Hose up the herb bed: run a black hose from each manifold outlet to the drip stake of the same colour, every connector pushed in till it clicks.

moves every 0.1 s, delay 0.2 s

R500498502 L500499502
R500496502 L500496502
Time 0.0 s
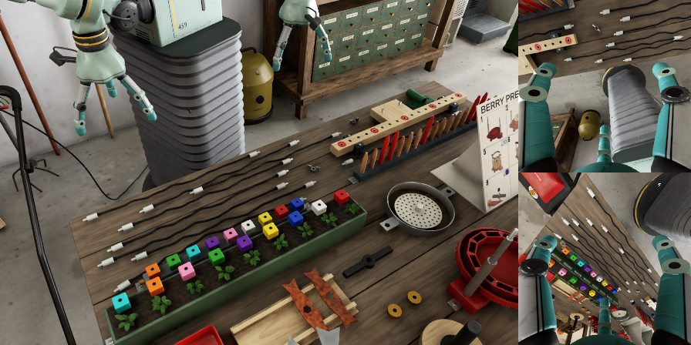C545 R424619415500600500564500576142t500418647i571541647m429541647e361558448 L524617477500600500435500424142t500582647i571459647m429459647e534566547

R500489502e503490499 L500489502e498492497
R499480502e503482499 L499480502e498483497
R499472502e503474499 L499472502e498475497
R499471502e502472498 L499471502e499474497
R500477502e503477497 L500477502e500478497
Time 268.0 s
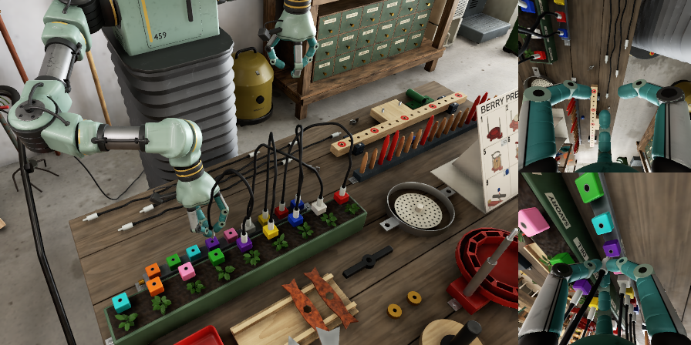C545 R473678383522594475534516593007t500487644i510505644m490505644e390616402 L521619460500600500409500541041t500529633i525486633m475486633e564569515

hold
hold
L498499500
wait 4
R499499501502500502500
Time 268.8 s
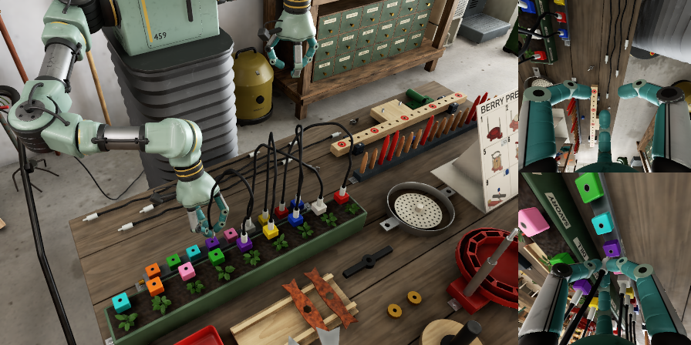C545 R473678382522594475534516593007t500487644i510505644m490505644e390616402 L521619460500600500409499541041t500529633i525486633m475486633e564569515

R499500501503500504500
R499503501503500504500
R499505501502500504500
R499507501
R499507501501501502500
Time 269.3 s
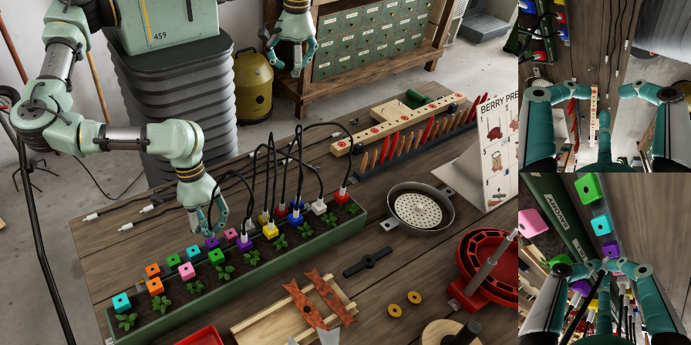C545 R473679383519596478534515593007t500487644i510505644m490505644e392616402 L521619460499600500409499541041t500529633i525486633m475486633e564569515

R499508501
R499507501
R499507501500500500500
R499505501
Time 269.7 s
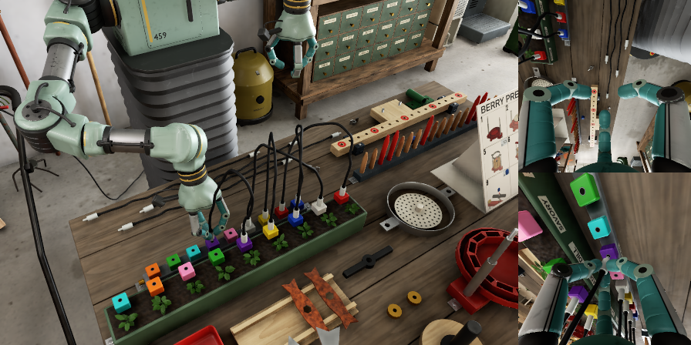C545 R473682383517596479534515593007t500487644i510505644m490505644e393617402 L521619460499600500409499541041t500529633i525486633m475486633e564569515

hold
hold
L499499500
hold
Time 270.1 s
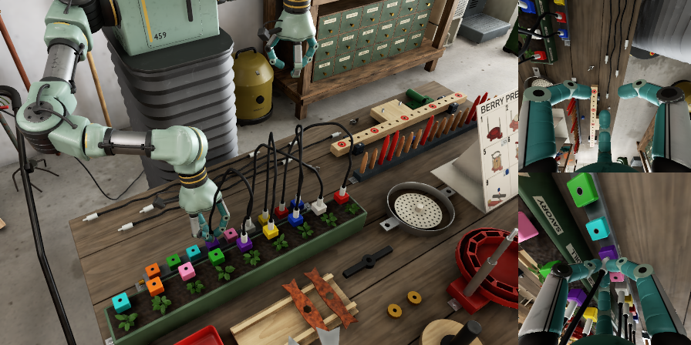C545 R473683383517596478534515593007t500487644i509505644m490505644e393617402 L521619460500600500409500541041t500529633i525486633m475486633e564569515

hold
R499503501
hold
R499505501
R499506501
R499509501
R499511501i471481473m528480475
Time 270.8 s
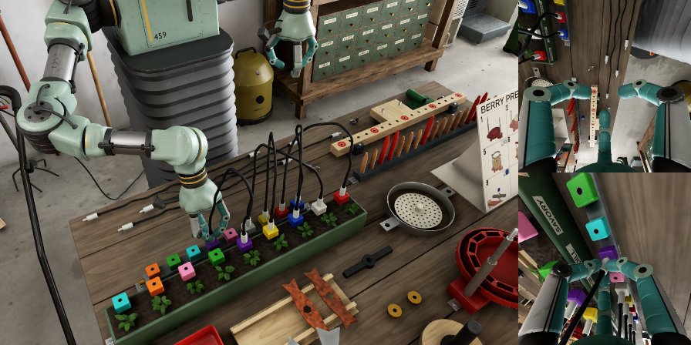C545 R473683383517596478534515593007t500487644i509505644m490505644e393618402 L521619460499600500409499541041t500529633i525486633m475486633e564569515

R498513501
R498515501
R497516501i470483474m531483473
R498516500
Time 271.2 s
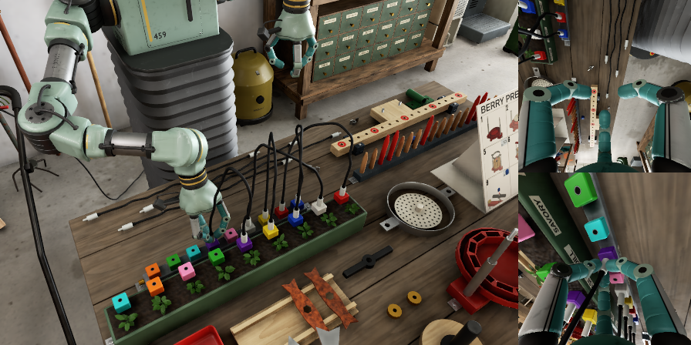C545 R473684383517596478534515593007t500487644i509505644m490505644e393618402 L521619460500600500409500541041t500529633i525486633m475486633e564569515

R498513500
hold
hold
hold
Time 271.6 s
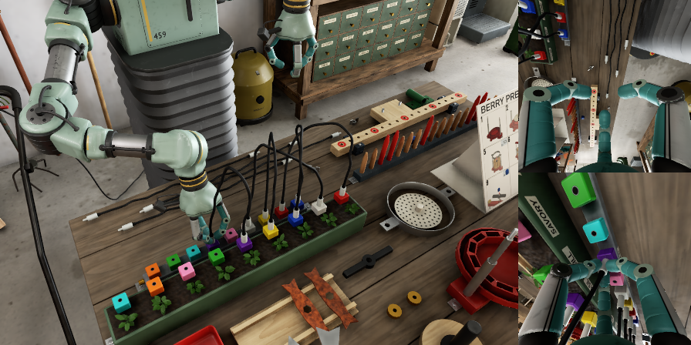C545 R473685383517596478534515593007t500487644i509505644m490505644e393619403 L521619460500600500409500541041t500529633i525486633m475486633e564569515

R498511501
R498510501
R498507500
R498504500
R499502500
R499499500
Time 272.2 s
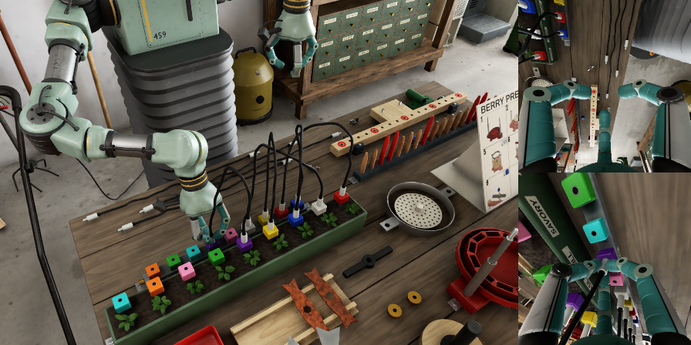C545 R473685383517596478534515593007t500487644i509505644m490505644e393619403 L521619460499600500409499541041t500529633i525486633m475486633e563569515

R499498500
R499497501
hold
hold
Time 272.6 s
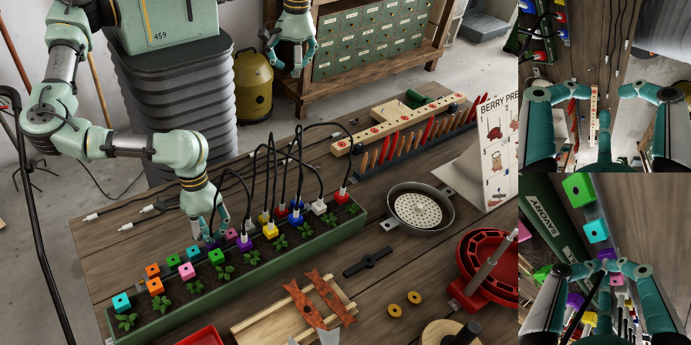C545 R473685383517596479534515593007t500487644i510505644m490505644e393619403 L521619460499600500409499541041t500529633i525486633m475486633e564569515

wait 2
Rt500520488i476486481m524486481
Rt500507497i491495495m509495495
Rt500499500i501500500m499500500
Rt500498500i502501500m499501500
Rt500497500i502501500m498501500
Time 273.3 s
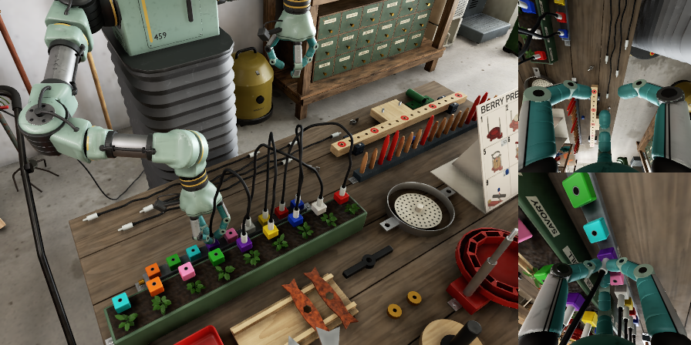C545 R473685383517596479534515593010t500486645i510506645m489506644e393619402 L521619460499600500409499541041t500529633i525486633m475486633e564569515

Rt500497500i503502500m497501500
Rt500493501i507504501m493504501
Ri507504501m493504501
Ri506503501m495504501
